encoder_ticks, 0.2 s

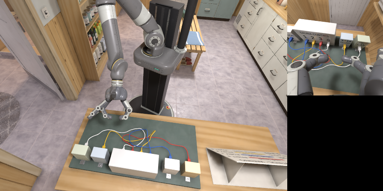R joints 56 34 54 142 -3 -23 62, 567 56 199, 64 33 -69, 45 -89 0, 35, tips 0 -31 157, 30 124 157, 0 28 160, -30 125 157. Torso joints 843. Base. Camera 850 355 886, -56 -28 -78, -49 87 4
2684,2431,2657,3659,2010,1786,2756,35,0,-31,157,30,124,157,0,28,160,-30,125,157,843,0,0,2048

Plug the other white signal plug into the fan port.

done
